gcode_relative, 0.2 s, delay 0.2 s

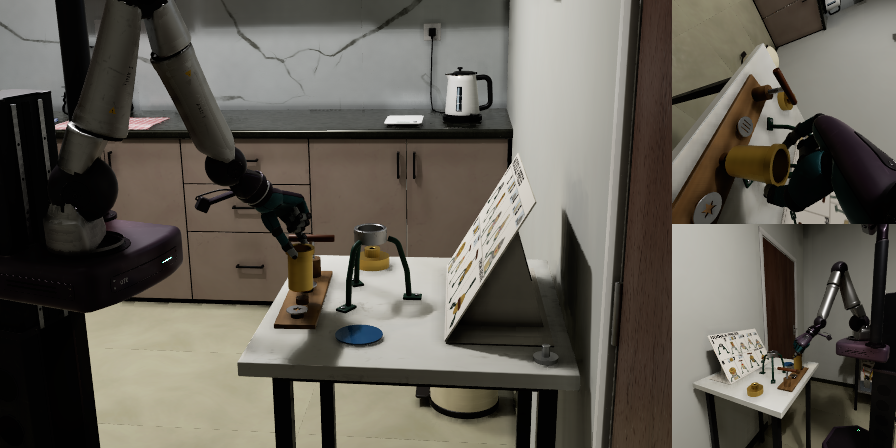R 303 323 129, 51 7 -86, -13 99 0, 34, tips 16 13 124, 16 79 125, 6 45 62, -10 43 56, -22 42 51. Base. Camera 1043 -1085 630, -41 87 -28, 91 42 -3

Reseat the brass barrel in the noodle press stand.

G91 G1 X0.0 Y0.0 Z0.0 A0.0 B0.0 C0.0 S18.9
